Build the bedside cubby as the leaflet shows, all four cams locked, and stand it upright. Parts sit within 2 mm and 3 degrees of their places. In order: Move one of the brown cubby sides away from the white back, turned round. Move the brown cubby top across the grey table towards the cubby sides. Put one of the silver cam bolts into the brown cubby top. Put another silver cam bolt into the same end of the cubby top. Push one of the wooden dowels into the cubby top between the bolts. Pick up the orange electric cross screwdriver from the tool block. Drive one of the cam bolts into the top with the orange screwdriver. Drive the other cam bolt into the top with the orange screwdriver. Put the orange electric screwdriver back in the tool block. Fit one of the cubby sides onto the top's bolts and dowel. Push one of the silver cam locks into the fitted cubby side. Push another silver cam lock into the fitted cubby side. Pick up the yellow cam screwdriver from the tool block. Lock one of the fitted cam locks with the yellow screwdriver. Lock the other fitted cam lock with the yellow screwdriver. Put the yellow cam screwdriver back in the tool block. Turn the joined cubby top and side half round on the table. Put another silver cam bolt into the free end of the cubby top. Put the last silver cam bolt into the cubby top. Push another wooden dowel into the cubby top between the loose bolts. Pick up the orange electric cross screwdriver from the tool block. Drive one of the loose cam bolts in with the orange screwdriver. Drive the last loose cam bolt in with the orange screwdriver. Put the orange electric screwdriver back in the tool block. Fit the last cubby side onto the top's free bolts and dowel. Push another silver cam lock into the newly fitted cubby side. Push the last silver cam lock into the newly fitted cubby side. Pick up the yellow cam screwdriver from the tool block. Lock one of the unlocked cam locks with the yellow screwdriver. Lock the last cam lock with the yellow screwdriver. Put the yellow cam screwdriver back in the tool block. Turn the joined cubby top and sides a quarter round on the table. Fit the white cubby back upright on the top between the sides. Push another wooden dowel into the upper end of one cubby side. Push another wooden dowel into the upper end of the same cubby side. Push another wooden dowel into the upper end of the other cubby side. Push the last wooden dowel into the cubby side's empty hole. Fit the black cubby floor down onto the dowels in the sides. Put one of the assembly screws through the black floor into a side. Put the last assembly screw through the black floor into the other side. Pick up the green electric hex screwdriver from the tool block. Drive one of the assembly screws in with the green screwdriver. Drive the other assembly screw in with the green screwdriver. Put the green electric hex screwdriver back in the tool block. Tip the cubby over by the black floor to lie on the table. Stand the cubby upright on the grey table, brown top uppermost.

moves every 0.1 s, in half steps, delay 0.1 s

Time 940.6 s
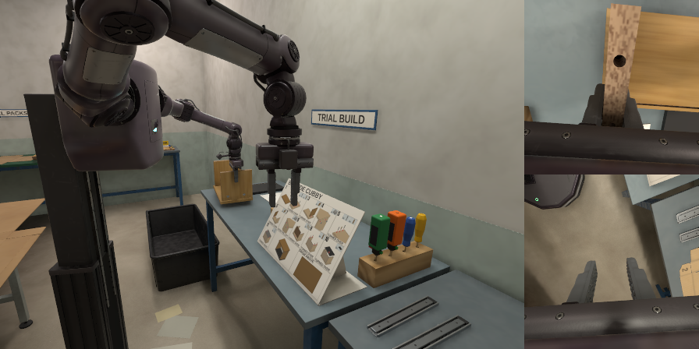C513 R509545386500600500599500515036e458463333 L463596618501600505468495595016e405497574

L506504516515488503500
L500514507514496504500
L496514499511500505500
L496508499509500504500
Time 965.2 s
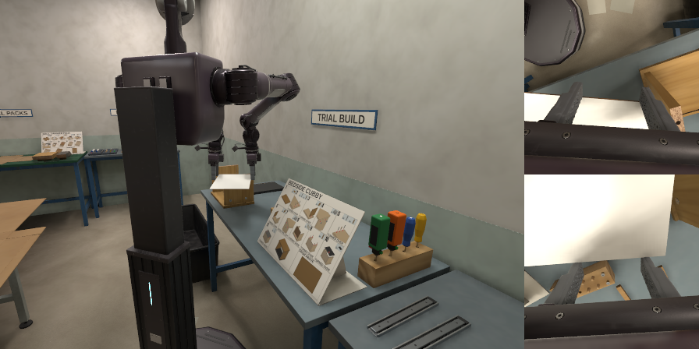C513 R487584586504600501500499600070e523474535 L438584586496600500500500600070e373485586

R464558477500476506500 L498554442500478494500e498536494
R465566487500476506500 L499562456500480494500e505536492
R468570496500478506500 L503568466500480494500
R468574502500478504500 L506572474500480494500
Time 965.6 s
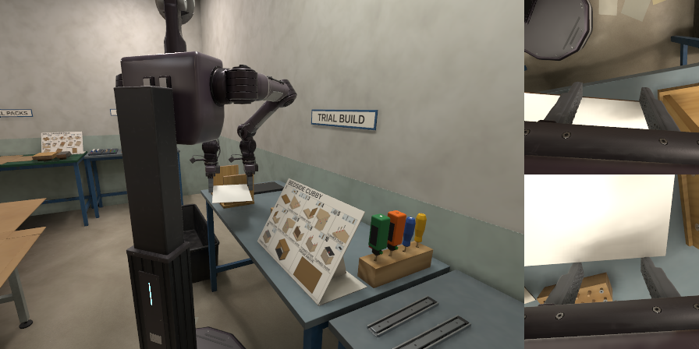C513 R483597582503600501483500599070e520480537 L434598574496600500484500599070e372493585

R469574506500480504500 L507572481500482494500
R469574506500480506500e461568507 L507572484500482494500
R470576504500480506500e460570501 L507572484500482496500
R470574502500480504500e454570499 L509570485502484496500
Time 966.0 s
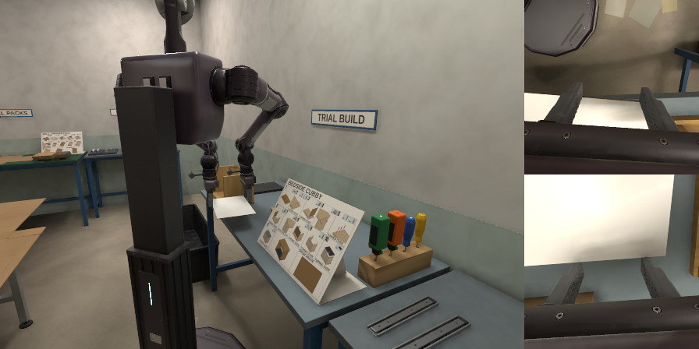C513 R480614585503600501469500595070e512492540 L433615570497600499470500595070e373504582

R472566500500484504500e454566497 L509562487502486494500
R474556498500486504500e456556495 L511550491502488494500
R478540496500490504500e466540493 L510536497
R483528493e476530494 L512524501
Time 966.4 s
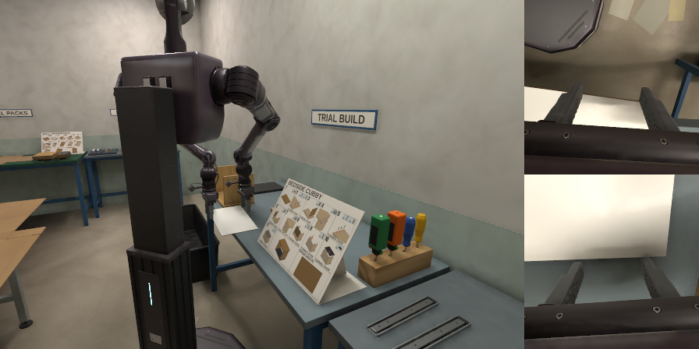C513 R477628587503600501460500592070e504505539 L432628567497600499459500591070e376512578

R485522491e481528493 L514518503
R486520493e481526493 L512516503
R496512496 L502508500
R516500503500496502500 L487498491500500498500
